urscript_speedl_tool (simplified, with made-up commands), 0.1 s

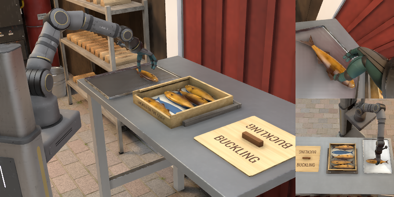R -39 612 1731, 1 100 0, 87 -1 50, 56, tips 13 5 105, 18 74 106, 3 74 106. Base. Camera 1525, -2 41 91, 100 5 0

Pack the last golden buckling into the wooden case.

speedl(in_tool([-0.010, 0.001, 0.079, 0.00, 0.00, 0.09]), a=5)
rq_move(77)
set_thumb([0.000, 0.000, 0.000])
set_index([0.000, 0.000, 0.000])
set_middle([0.000, 0.000, 0.000])
set_base([0.000, 0.000, 0.00])
